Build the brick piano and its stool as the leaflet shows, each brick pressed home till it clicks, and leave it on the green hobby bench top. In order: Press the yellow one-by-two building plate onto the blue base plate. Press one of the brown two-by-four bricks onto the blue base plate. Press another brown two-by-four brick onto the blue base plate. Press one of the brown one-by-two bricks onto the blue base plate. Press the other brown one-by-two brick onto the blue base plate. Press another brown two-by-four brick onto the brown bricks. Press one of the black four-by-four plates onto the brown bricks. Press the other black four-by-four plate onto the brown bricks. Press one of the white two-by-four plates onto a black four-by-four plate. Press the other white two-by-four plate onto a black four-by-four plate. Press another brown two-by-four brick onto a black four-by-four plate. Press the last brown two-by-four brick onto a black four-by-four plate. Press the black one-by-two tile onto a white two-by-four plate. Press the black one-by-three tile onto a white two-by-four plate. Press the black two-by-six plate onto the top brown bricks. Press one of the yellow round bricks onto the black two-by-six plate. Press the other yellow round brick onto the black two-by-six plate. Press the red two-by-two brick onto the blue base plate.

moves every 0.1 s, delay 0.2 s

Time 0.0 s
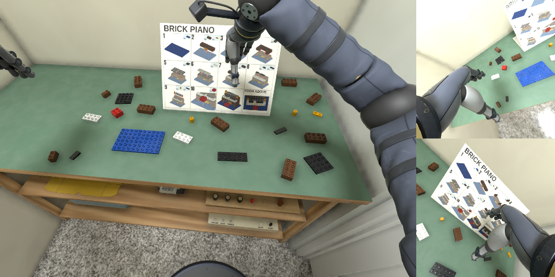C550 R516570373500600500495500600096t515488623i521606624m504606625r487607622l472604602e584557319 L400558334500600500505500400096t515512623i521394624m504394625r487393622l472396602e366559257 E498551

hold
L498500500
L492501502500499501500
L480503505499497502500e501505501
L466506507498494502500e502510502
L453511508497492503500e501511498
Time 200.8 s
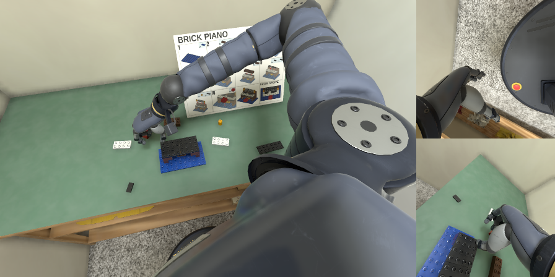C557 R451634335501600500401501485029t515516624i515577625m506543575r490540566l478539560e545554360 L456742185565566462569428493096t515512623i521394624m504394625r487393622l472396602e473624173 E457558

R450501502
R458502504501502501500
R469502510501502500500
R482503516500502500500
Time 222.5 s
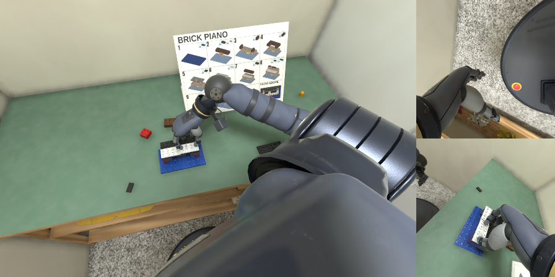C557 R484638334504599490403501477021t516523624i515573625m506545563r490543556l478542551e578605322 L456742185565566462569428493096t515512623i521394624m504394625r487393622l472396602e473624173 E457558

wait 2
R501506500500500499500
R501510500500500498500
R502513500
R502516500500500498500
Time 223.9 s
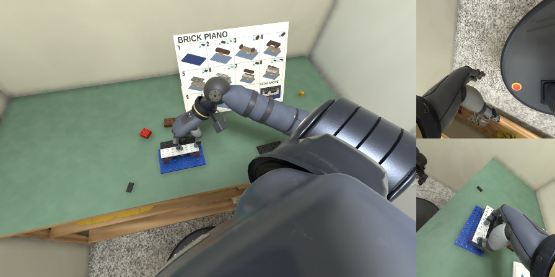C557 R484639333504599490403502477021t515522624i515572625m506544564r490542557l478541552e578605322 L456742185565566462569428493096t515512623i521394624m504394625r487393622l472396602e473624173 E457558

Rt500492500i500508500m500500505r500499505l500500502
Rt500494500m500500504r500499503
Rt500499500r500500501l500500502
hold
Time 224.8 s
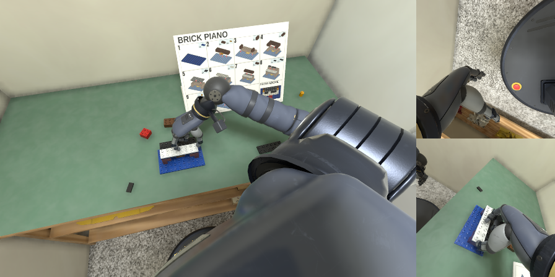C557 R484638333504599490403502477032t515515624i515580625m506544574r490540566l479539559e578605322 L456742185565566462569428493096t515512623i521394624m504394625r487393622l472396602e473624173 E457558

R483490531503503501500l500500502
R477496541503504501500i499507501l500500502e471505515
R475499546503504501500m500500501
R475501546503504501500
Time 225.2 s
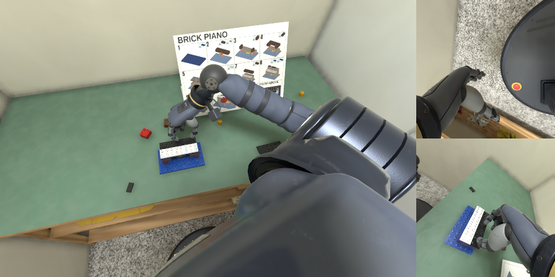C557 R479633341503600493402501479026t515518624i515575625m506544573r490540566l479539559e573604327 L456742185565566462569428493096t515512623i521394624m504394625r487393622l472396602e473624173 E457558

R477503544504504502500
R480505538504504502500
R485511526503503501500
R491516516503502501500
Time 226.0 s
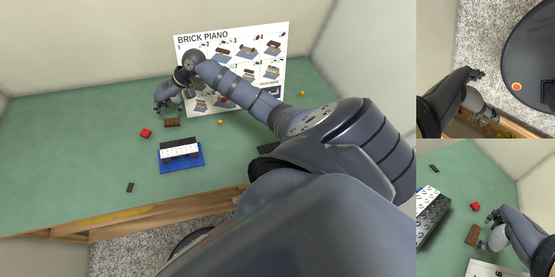C557 R464638369500600500401500488030t515516624i515578625m506544574r490540566l479539559e554606335 L456742185565566462569428493096t515512623i521394624m504394625r487393622l472396602e473624173 E457558

hold
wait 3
R501499500
hold
hold
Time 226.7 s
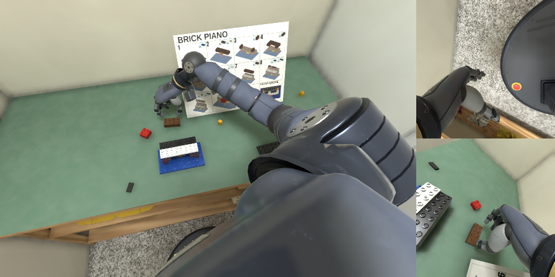C557 R464640369499600500401499488030t515516624i515578625m506544574r490540566l479539559e554606334 L456742185565566462569428493096t515512623i521394624m504394625r487393622l472396602e473624173 E457558

hold
R500503500
R500507500
R500513499499500499500
R500517499
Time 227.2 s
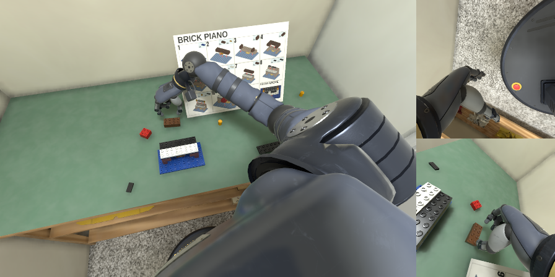C557 R464640369499600500401499488030t515516624i515578625m506544574r490540566l479539559e554606334 L456742185565566462569428493096t515512623i521394624m504394625r487393622l472396602e473624173 E457558

R500516500
R500512500
R500508500
R500505500
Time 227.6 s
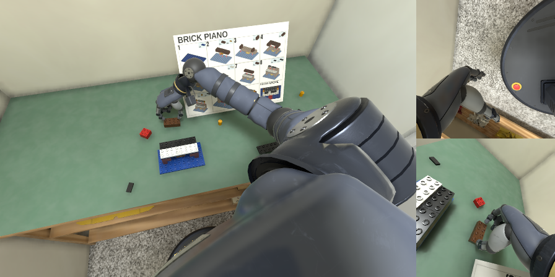C557 R464646369500600499401500488030t515516624i515578625m506544574r490540566l479539559e553607333 L456742185565566462569428493096t515512623i521394624m504394625r487393622l472396602e473624173 E457558

hold
hold
Rt500505500
hold
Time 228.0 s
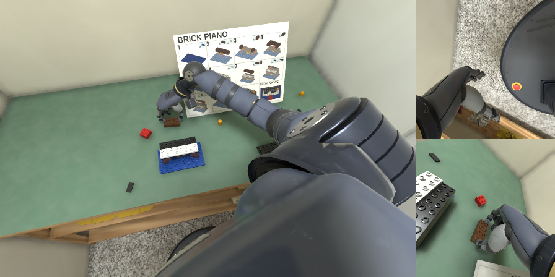C557 R464649369500600499401500488030t515516624i515578625m506544574r490540566l479539559e553608332 L456742185565566462569428493096t515512623i521394624m504394625r487393622l472396602e473624173 E457558

R501501500t500505500
Rt500504500
Rt500504500
hold
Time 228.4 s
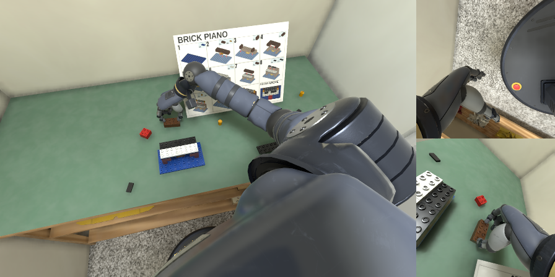C557 R464649369500600500401500488026t515519624i515578625m506544574r490540566l479539559e553608332 L456742185565566462569428493096t515512623i521394624m504394625r487393622l472396602e473624173 E457558

Rt500504500
hold
Rt500502500i500497500
Rt501506499i501493499m500500498r500500498l500500499
R499501500t501507499i501492499m500500497r500500497l500500497
Rm500500497
Rt501507499i501493500m500500497r500500497l501501498
Rt501508498i501492499m500500497r500500497l501501498
Rt501509498i501491499m500500497r500500497l501501498
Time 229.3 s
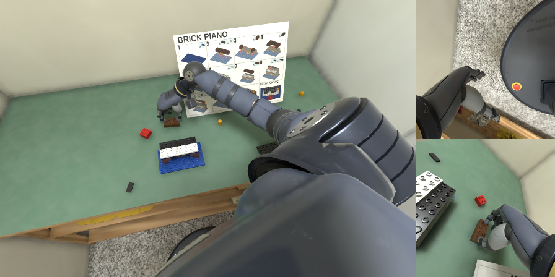C557 R464648369500600500401500488022t515522624i515575625m506544571r490540563l478539557e553608332 L456742185565566462569428493096t515512623i521394624m504394625r487393622l472396602e473624173 E457558

Rt500510498i501490498m500500497r500500497l500500498
R500500500t500511498m500500497l500500498
R500499500i501490498m500500497r500501498l500500498
R500496500t500509499i500492499m500500497r499501498l500501498
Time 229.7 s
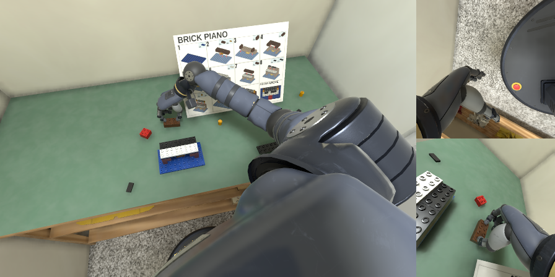C557 R464648369500600500401500488021t516523624i515574625m506544568r491540560l479540554e553608332 L456742185565566462569428493096t515512623i521394624m504394625r487393622l472396602e473624173 E457558

R501492500t500505499i500496499m500501498
R501486497500499500500t500503499i500497499m500501500r499502499
R501482491500498500500i501497500m500500501r500501500l500500501
R501478480500497500500m500500502r500501501
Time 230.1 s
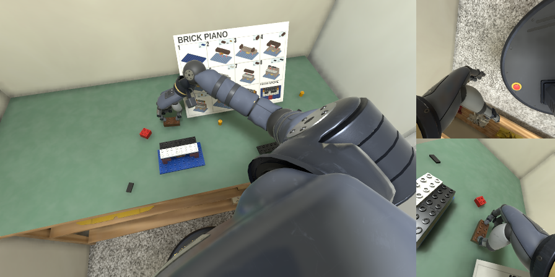C557 R464647369500600500401500488020t515524624i515574625m506544564r490541558l478541552e554608333 L456742185565566462569428493096t515512623i521394624m504394625r487393622l472396602e473624173 E457558

R502475468500496500500
R503474459500495500500
R503476455500495500500t500505499i500495499
R503480459499496500500t500506499i500494499m500500499e506503494
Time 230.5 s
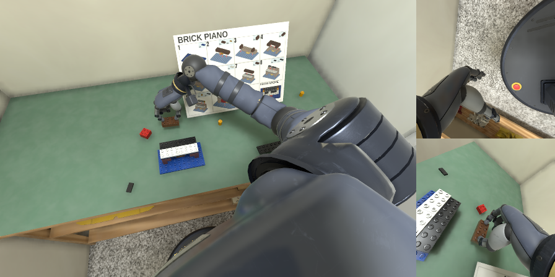C557 R465638361500600500401500484020t515524624i516574625m506544566r490542558l478541553e557606333 L456742185565566462569428493096t515512623i521394624m504394625r487393622l472396602e473624173 E457558

R503486466499496499500t500507499i500493499m500500498r500500499l501500499
R502497476t501508499i501492499r500501498
R501508485499498500500t501507499i501493499m500500498
R500511492t500503499i500497499
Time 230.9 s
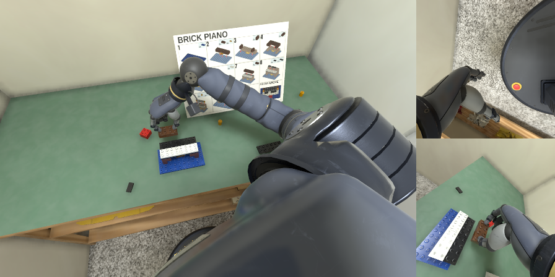C557 R466629345500600500402500479020t515524624i515574625m506544565r490542558l478541553e560607331 L456742185565566462569428493096t515512623i521394624m504394625r487393622l472396602e473624173 E457558

R500509497m500500501r500500501
R500506500m500500502r500499501l500500501
Ri501497500m500500503r500499502
hold
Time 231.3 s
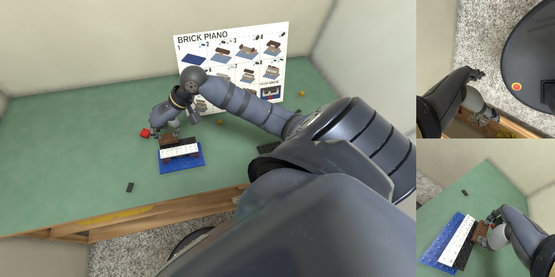C557 R467632339500600499403500476020t515524624i515574625m506544563r490543557l479541552e562608329 L456742185565566462569428493096t515512623i521394624m504394625r487393622l472396602e473624173 E457558

R500500500
hold
hold
R499501498498500499500
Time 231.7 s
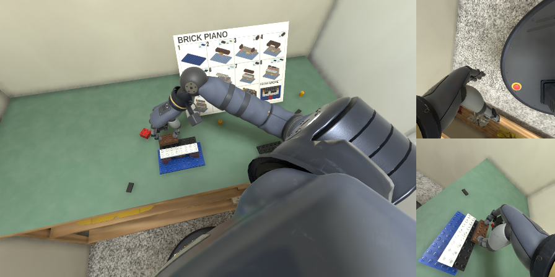C557 R467633339500600499403500476020t515524624i515574625m506544566r490542559l478541553e562608329 L456742185565566462569428493096t515512623i521394624m504394625r487393622l472396602e473624173 E457558

R499501496495500498500
R499501496493501498500
R499502496493501498500
R499503497
R500503499498500500500
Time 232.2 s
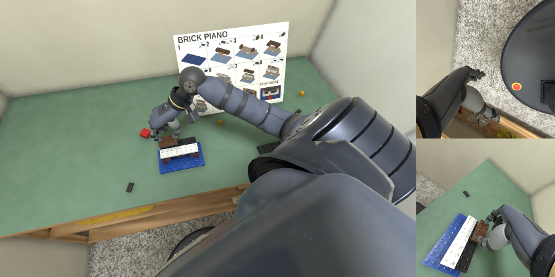C557 R467633338503600493403501477020t515524624i515574625m506544566r490542559l478541553e560609329 L456742185565566462569428493096t515512623i521394624m504394625r487393622l472396602e473624173 E457558

R501503500
hold
R500502500t500504500l500499501
Rt500505499i500495499m500500499
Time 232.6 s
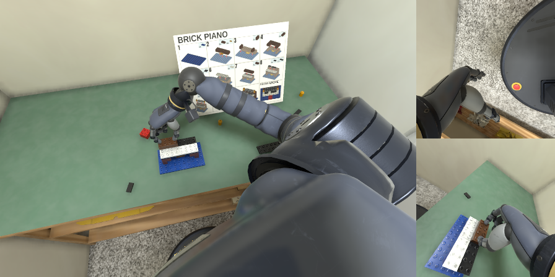C557 R466634337503599489403500477020t515524624i515574625m506544566r490542559l478541553e560609329 L456742185565566462569428493096t515512623i521394624m504394625r487393622l472396602e473624173 E457558

Rt500507499i500494499r500501499l500500499
Ri501492499m500500498r500501498
R500502500t501510498i501490498m500500498r500501498
R500506500501500499500r500500498l500501499
R501509500
R502513500500500498500m500501499
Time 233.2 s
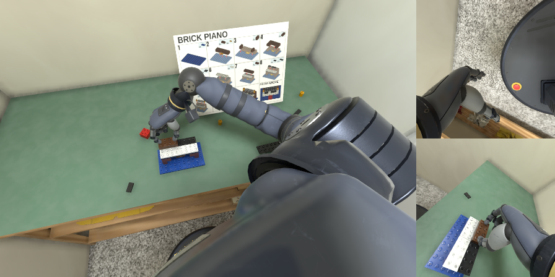C557 R466635337503599489403500477020t515524624i515574625m506545564r490543557l478541552e560609329 L456742185565566462569428493096t515512623i521394624m504394625r487393622l472396602e473624173 E457558

R502516501500500497500
hold
R502513500
hold
